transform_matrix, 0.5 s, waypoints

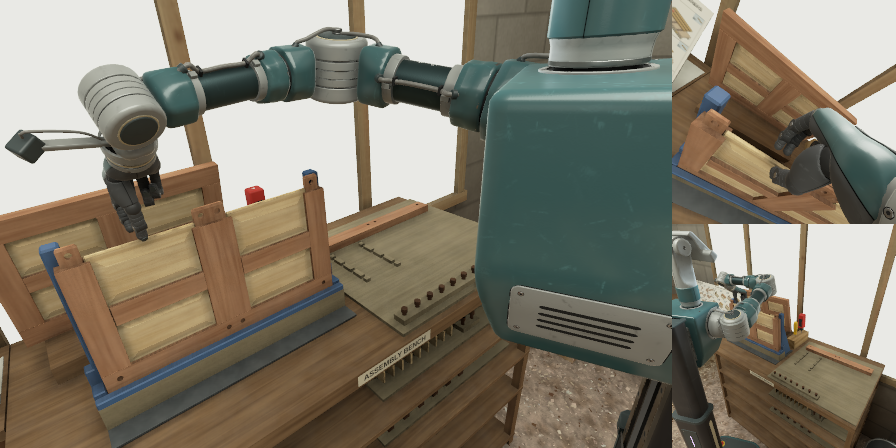R 617 77 328, 6 -4 -100, 91 -40 8, 22, tips 15 28 125, 24 65 125, 6 66 126, -10 40 66, -21 39 59. Base. Camera 69 388 567, 47 -77 -43, -87 -49 -8
matrix: 0.406 0.912 0.064 0.617 0.914 -0.404 -0.043 0.077 -0.013 0.076 -0.997 0.328; gripper: 0.022; thumb: 0.015 0.028 0.125; index: 0.024 0.065 0.125; middle: 0.006 0.066 0.126; ring: -0.010 0.040 0.066; little: -0.021 0.039 0.059
base: 0.000 0.000 0.000

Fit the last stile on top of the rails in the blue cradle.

matrix: 0.406 0.912 0.064 0.626 0.914 -0.404 -0.043 0.036 -0.014 0.076 -0.997 0.332; gripper: 0.042; thumb: 0.014 0.016 0.125; index: 0.024 0.078 0.125; middle: 0.006 0.078 0.126; ring: -0.010 0.040 0.065
